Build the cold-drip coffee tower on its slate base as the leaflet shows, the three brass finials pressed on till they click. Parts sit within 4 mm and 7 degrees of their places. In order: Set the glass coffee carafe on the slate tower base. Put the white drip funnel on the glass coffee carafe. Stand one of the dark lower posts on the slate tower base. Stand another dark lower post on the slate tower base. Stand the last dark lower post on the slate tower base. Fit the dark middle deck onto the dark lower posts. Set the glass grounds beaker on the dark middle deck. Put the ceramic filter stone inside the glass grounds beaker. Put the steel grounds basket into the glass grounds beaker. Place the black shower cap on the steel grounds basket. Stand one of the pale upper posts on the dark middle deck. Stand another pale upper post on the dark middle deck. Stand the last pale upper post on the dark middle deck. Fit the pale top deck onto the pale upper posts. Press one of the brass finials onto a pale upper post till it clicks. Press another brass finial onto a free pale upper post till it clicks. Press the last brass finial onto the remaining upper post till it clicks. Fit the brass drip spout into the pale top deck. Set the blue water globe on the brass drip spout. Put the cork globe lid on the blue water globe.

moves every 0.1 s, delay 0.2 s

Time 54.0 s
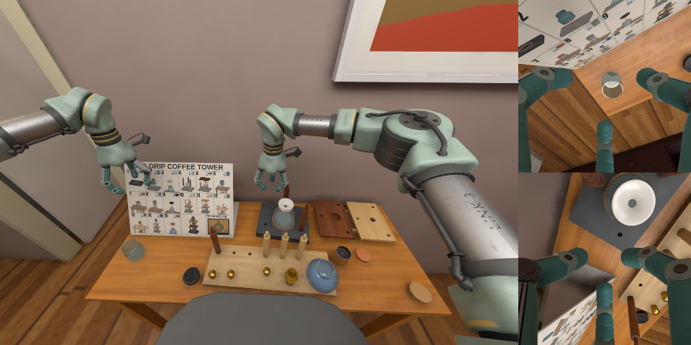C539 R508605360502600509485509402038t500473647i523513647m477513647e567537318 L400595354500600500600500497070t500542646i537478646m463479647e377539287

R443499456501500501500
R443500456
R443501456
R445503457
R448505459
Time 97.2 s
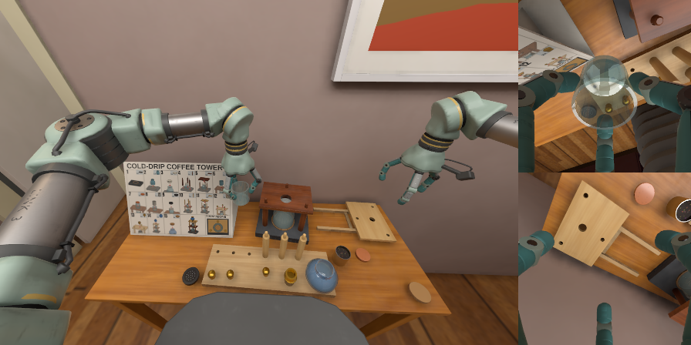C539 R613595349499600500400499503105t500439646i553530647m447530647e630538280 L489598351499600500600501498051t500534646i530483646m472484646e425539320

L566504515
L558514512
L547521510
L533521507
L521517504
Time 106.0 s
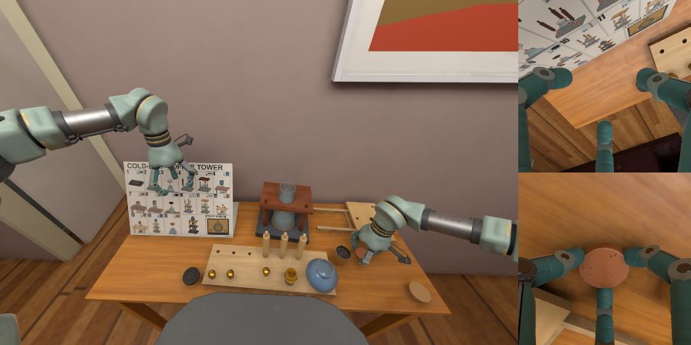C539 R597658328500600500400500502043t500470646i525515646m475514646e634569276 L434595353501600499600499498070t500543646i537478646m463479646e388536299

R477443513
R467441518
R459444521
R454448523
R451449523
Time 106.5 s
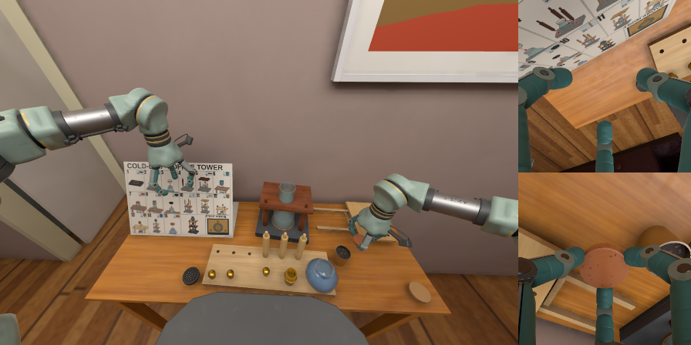C539 R588637334500600500400500503043t500470646i525515646m475514646e632560281 L434595353501600499600499498070t500543646i537478646m463479646e388536299

R450451523
R449451523
R449452523
R449452522
R448452522
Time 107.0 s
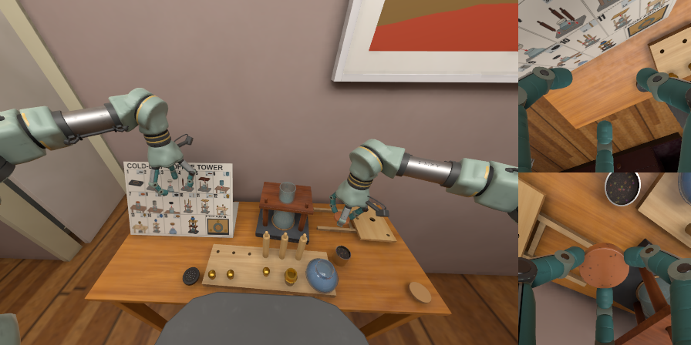C539 R568617343500600500400500503043t500470646i525515646m475514646e619551296 L434595353501600499600499498070t500543646i537478646m463479646e388536299

R447454522
R446456523
R444464523
R443474524
R445488521
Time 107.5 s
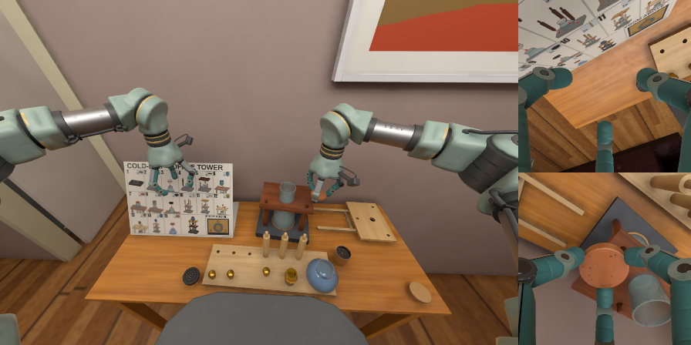C539 R548601352500600500400500503043t500470646i525515646m475514646e605543306 L434595353501600499600499498070t500543646i537478646m463479646e388536299

R452499518
R464506513
R476508509501500500500
R487506505
hold
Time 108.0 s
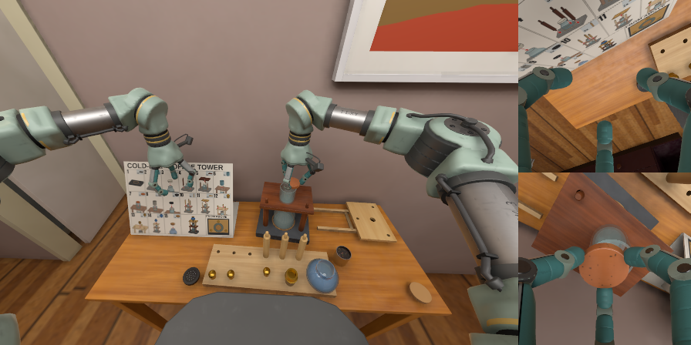C539 R528598360500600500400500503043t500470646i525515646m475514646e583540315 L435595353501600499600499498070t500543646i537478646m463479646e389536299

hold
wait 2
R501499498
R502501496501500501500
R503503496
R503505496
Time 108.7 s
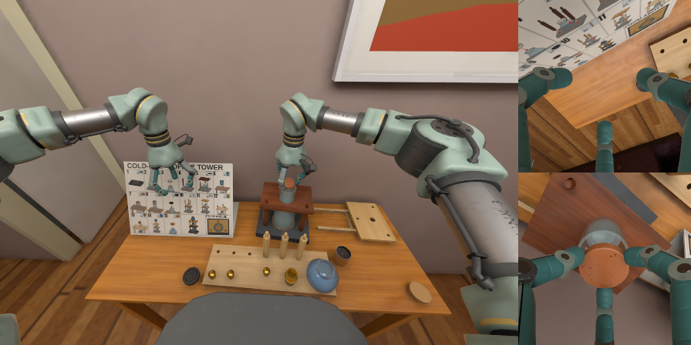C539 R526599361500600500400500502043t500470646i525515646m475514646e581540316 L434595353501600499600499498070t500543646i537478646m463479646e388536299

R502506498
R502506498
R501506499
R501506498
hold
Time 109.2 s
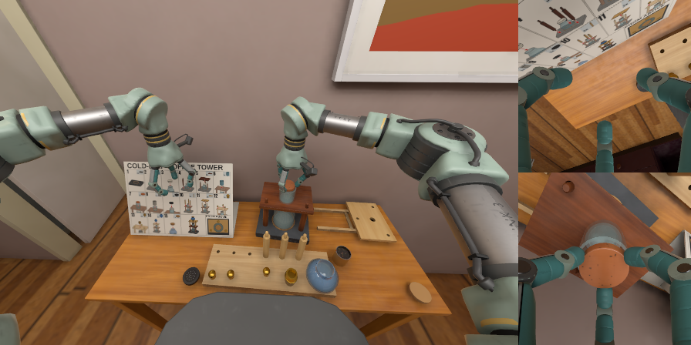C539 R526601360499600501400499502043t500470646i525515646m475514646e582542316 L434595353501600499600499498070t500543646i537478646m463479646e388536299

R501499498
hold
hold
R501499499
hold
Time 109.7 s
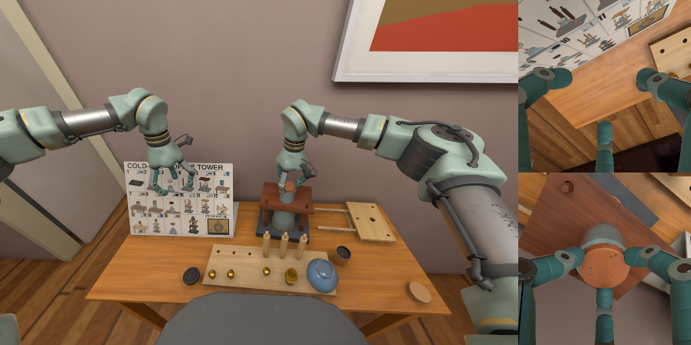C539 R526602360499600501400499502043t500470646i525515646m475514646e583543316 L434595353501600499600499498070t500543646i537478646m463479646e388536299

hold
R501498499i491494497m510495497
Rt500503499i496497499m504498499
R501497499t500499500i501500500m499500500
R501496499t500498500i501501500m498501500
Rt500497500i502502500m497501500
R501497498t500496500i503502500m497502500
Rt500495500i505503500m495503500
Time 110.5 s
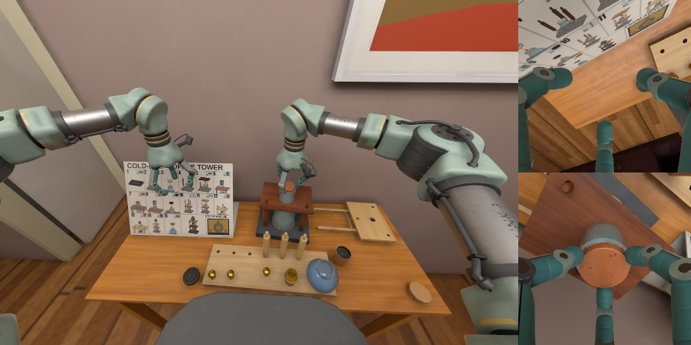C539 R526602360500600501400499502046t500468646i527516646m473515647e582543316 L434595353501600499600499498070t500543646i537478646m463479646e388536299

Ri505502500
Rm497502500
Rt500499500
hold
hold
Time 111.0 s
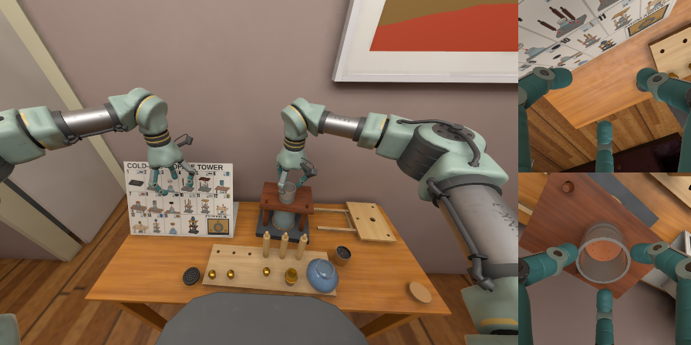C539 R526602360499600501400499502058t500463646i532519647m468519647e583542316 L434595353501600499600499498070t500543646i537478646m463479646e388536299

R502499498
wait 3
R501499499
hold
hold
R505497496t500498500i502501500m498501500
R513493493
R526488486
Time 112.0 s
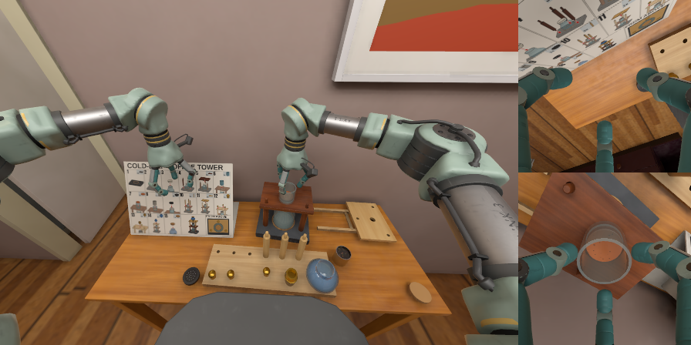C539 R527602360499600501400499503059t500462646i533519647m468519647e583542316 L434595353501600499600499498070t500543646i537478646m463479646e388536299

R541485478
R552490471
R557501466
R556516463
R552529463
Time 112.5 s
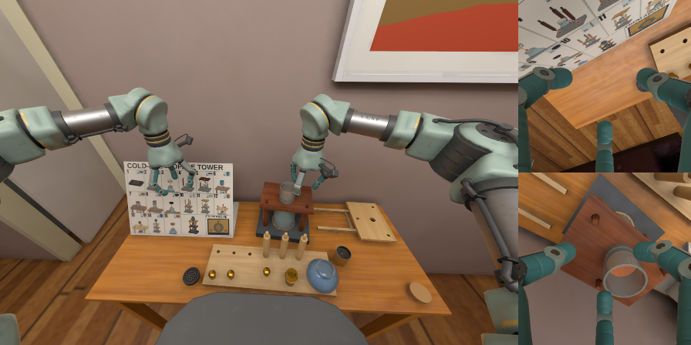C539 R540598354499600501400499503063t500461646i534520647m466520647e594540311 L435595353501600499600499498070t500543646i537478646m463479646e388536299

R547538463
R542544463
R538548464
R535551465
R531553467499500499500
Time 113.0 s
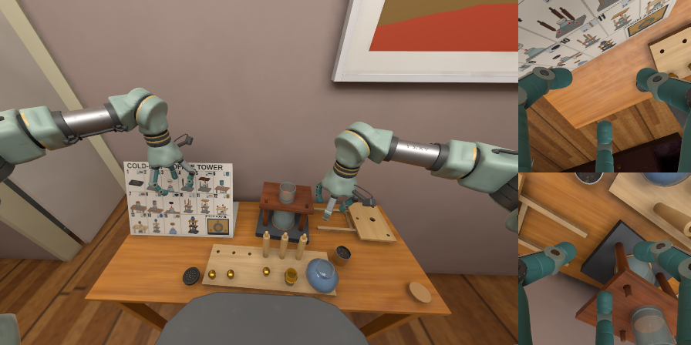C539 R560611339499600501400499502063t500461646i534520647m466520647e616547299 L434595353501600499600499498070t500543646i537478646m463479646e388536299

R528553469
R523550473
R519543478
R513534484
R508524489
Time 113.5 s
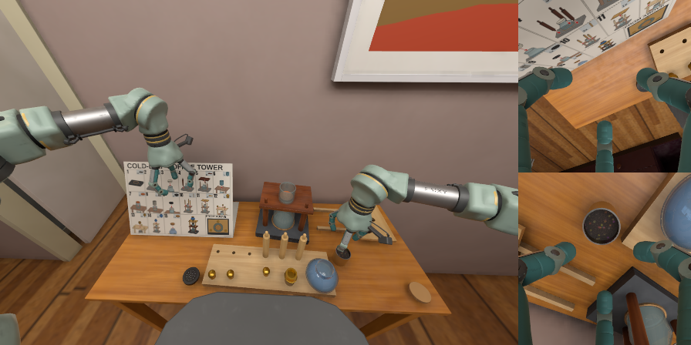C539 R571633327500600500400500502063t500461646i534520647m466520647e627560287 L434595353501600499600499498070t500543646i537478646m463479646e388536299

R504514493
R502506497
hold
R500499499
hold
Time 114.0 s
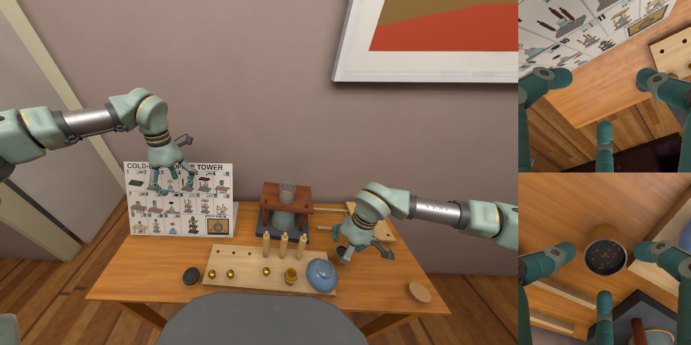C539 R575641324500600500400500502063t500461646i534520647m466520647e630565283 L434595353501600499600499498070t500543646i537478646m463479646e388536299

hold
R499506499
R498514499500500501500
R498518499
R499516499t500504500i496498500m504498500
R500509500t500511500i490494500m510494500
R500505499t500508500i493496500m507496500
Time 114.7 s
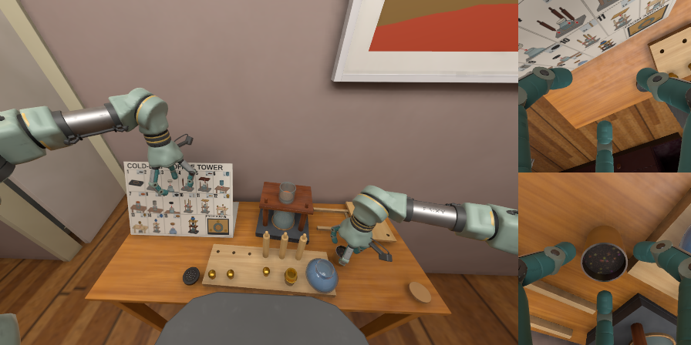C539 R574645324499600500400499502063t500461646i534520647m466520647e629567283 L434595353501600499600499498070t500543646i537478646m463479646e388536299

Ri495497499m505497499
Rt500507497i490494496m510494496
Rt500512496i484491494m516491494
Rm516491494
Rm515491494
hold
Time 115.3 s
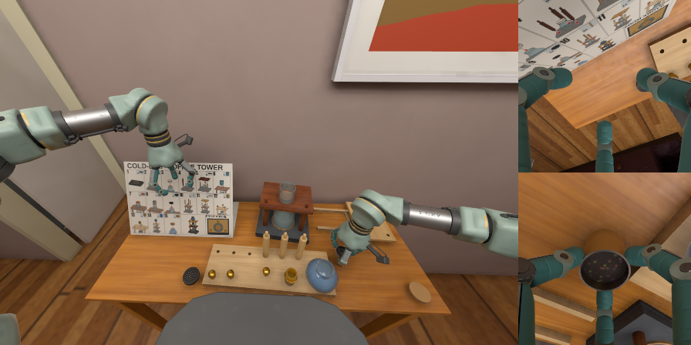C539 R574648324499600500400499502044t500470646i526515646m474515646e629569284 L434595353501600499600499498070t500543646i537478646m463479646e388536299

hold
hold
hold
R499499500
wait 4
R500493499
R500484500
R497468503
R492452507
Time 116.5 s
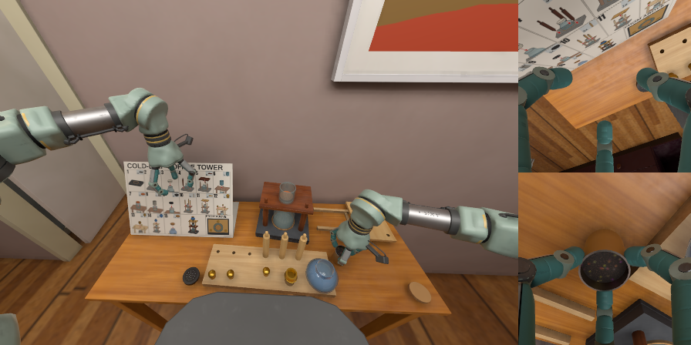C539 R574648324499600500400499502044t500470646i526515646m474515646e629569284 L434595353501600499600499498070t500543646i537478646m463479646e388536299

R486440512
R479435516
R475434519
R471435521
R470437523
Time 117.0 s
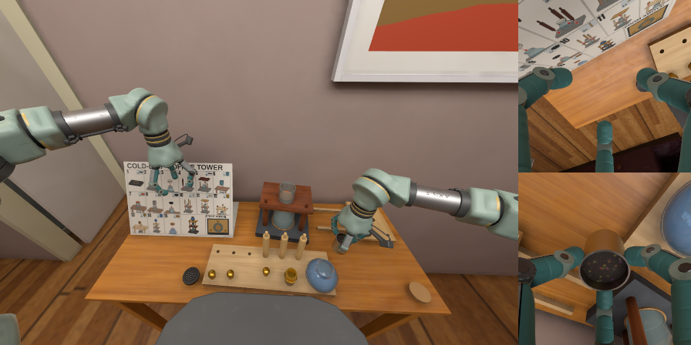C539 R569627328499600500400499503044t500470646i526515646m474515646e626558289 L434595353501600499600499498070t500543646i537478646m463479646e388536299

R467438523
R464441525
R461445528
R457450531
R454455533
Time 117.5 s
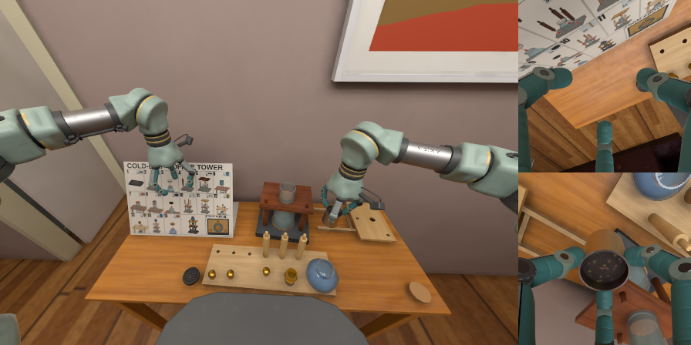C539 R556603338499600500400499503044t500470646i526515646m474515646e614544300 L434595353501600499600499498070t500543646i537478646m463479646e388536299

R451464535
R450474536
R453486535
R459497530
R469504523
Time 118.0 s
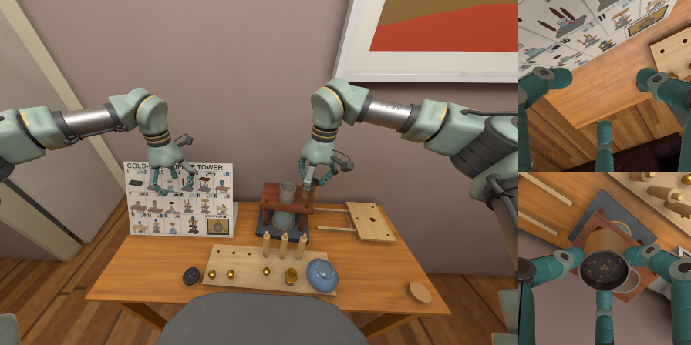C539 R539588351499600500400499503044t500470646i526515646m474515646e596535309 L434595353501600499600499498070t500543646i537478646m463479646e388536299

R479507515
R489505508
hold
R499500500
hold
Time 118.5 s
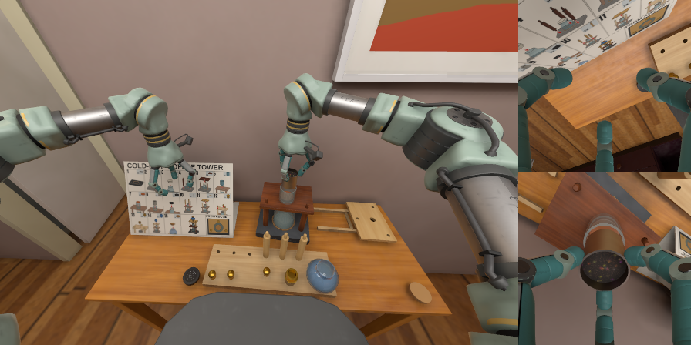C539 R527589360500600500400500502044t500470646i526515646m474515646e581535315 L435595353501600499600499498070t500543646i537478646m463479646e389536299

hold
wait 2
R503500498
R504502497499500499500
R504505497
R502506497
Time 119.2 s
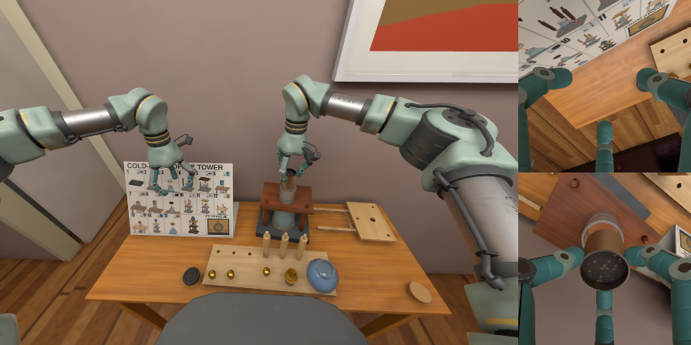C539 R526589361499600500400499502044t500470646i526515646m474515646e581536315 L434595353501600499600499498070t500543646i537478646m463479646e388536299

R501507498
R501506498
R501506499
R501506499
R501506499
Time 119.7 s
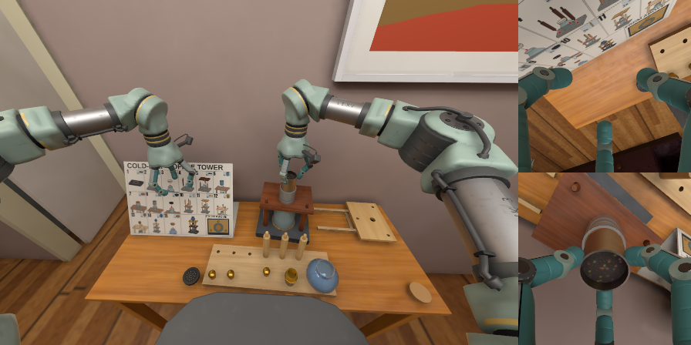C539 R527592360500600499400500502044t500470646i526515646m474515646e581537315 L434595353501600499600499498070t500543646i537478646m463479646e388536299

R501507498
R501506498
R501507498
R501506498
R501507498
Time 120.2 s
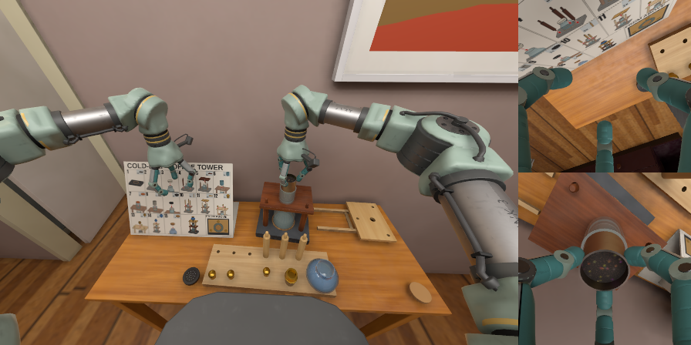C539 R527595360500600499400500502044t500470646i526515646m474515646e581539316 L434595353501600499600499498070t500543646i537478646m463479646e388536299

R501506499
R501506499
R501506499
R501506498
R501506498
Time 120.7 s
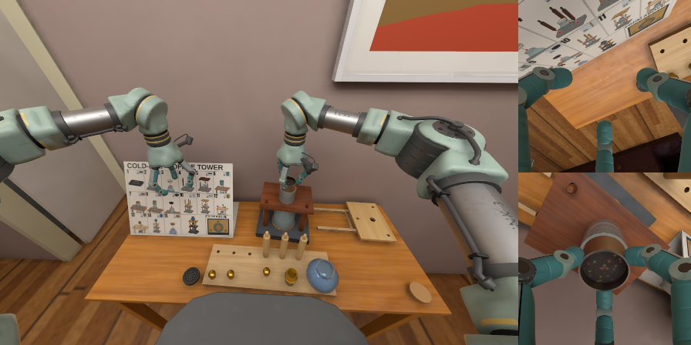C539 R527598360500600499400500502044t500470646i526515646m474515646e581541316 L434595353501600499600499498070t500543646i537478646m463479646e388536299

R501506498
R501507499
R501507499
R501506499
hold
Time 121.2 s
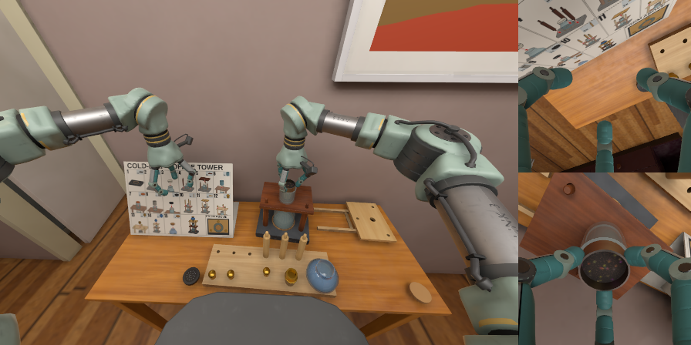C539 R527601360500600499400500503044t500470646i526515646m474515646e582543316 L434595353501600499600499498070t500543646i537478646m463479646e388536299

R501498499
hold
hold
hold
R501499498
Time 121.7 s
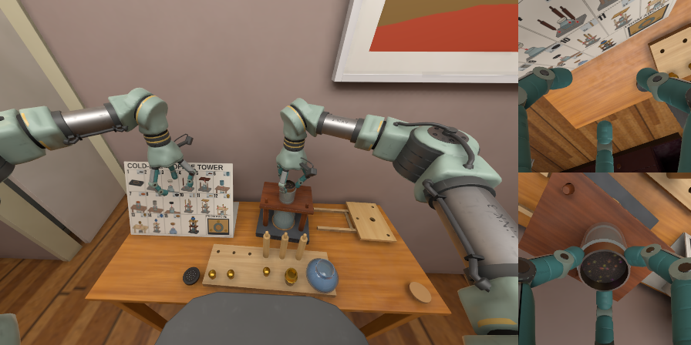C539 R527602361500600499400500503044t500470646i526515646m474515646e582544317 L434595353501600499600499498070t500543646i537478646m463479646e388536299

hold
Rt500506498i492496497m508495497 L502502495t500498500i498502500m502501500
R501498499t500501500i499500500m501500500 L503509489500498500500t500493499i491505499m509505499
Rt500499500i501501500m499501500 L505520480500494500500t500497500i497502500m503502500
R501497499t500497500i502501500m498501500 L507531471500488500500t500502501i502499501m498499501
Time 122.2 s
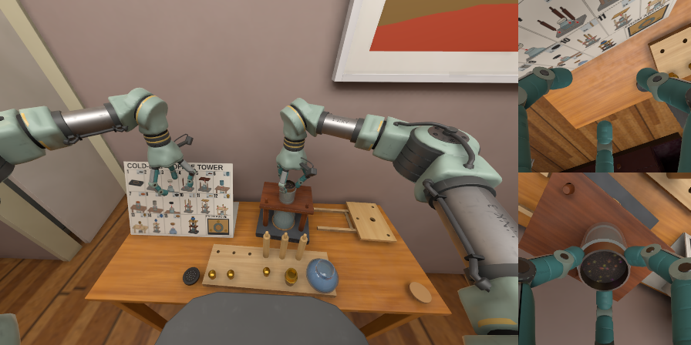C539 R527602360500600499400500502045t500469646i526515646m474515646e582544316 L435595353501600499600499498067t500542646i536479646m464479646e388536299

R502493498t500496500i503501500m497501500 L508538465500482500500t500504501
R503485498t500494500i505503500m495503500 L509539463500478500500i503498500
R510478497i505503500 L509538464500476500500
R523474496 L508536465500475501500
R540477493m498501500 L508535466500475501500
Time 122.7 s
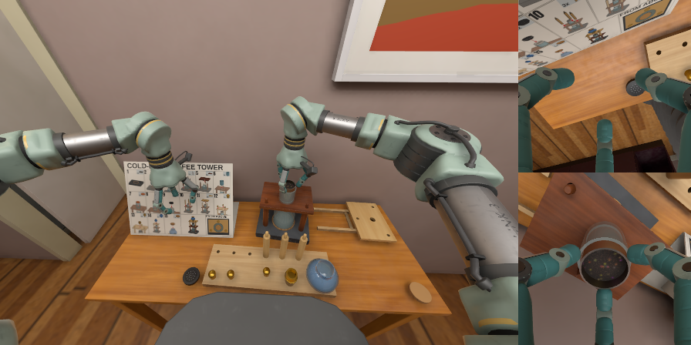C539 R527601360500600499400500502053t500464646i530517646m470517646e582543316 L437607342501600499599499515067t500542647i536479647m464479647e383543296

R556483492t500499500 L508534466500475500500
R567490490 L509535467500475500500
R572495489 L508535467500475500500
R573498488 L508535467500475500500
R573500488 L507535467500474500500
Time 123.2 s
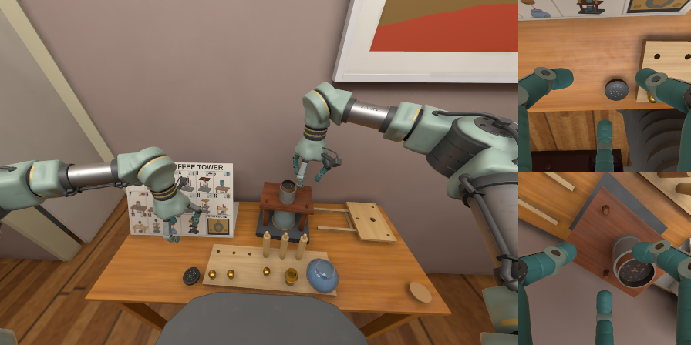C539 R542593359500600499400500503061t500461646i533519646m467519646e594538311 L440622329500600500588500548068t500542647i536479646m464479647e380553294

R573501488 L508535467500475500500
R573502489501500500500 L507537467500475500500
R573502489 L507537469500478500500
R573502489 L506537472500483500500
R571501489 L505532478500489500500
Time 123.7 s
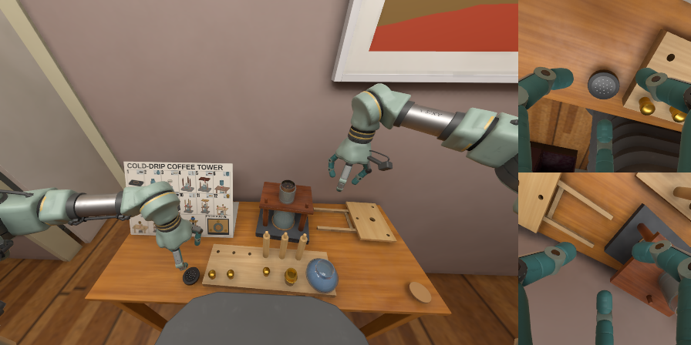C539 R575593354500600500400500502061t500461646i533519646m467519646e617538295 L443639315500600500563500577068t500542647i536479646m464479647e378567291

R569502489 L504524484500494500500
R564502489 L502515491
R555502490 L501507495
R543501492 L500503498
R530500494 L500500499
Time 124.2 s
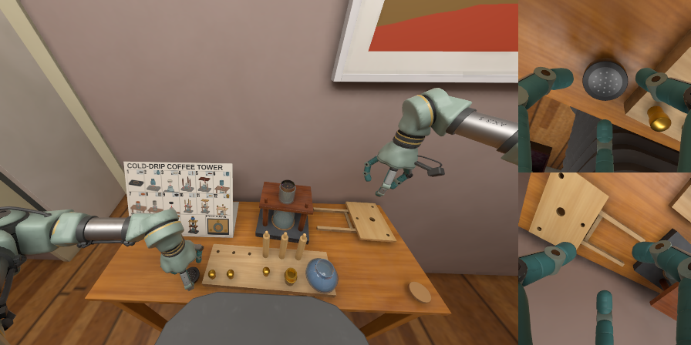C539 R603594351500600500400500502061t500461646i533519646m467519646e628540283 L445650308500600500552500585068t500542647i536479646m464479647e379574290

R518499496
R508499498
hold
hold
hold
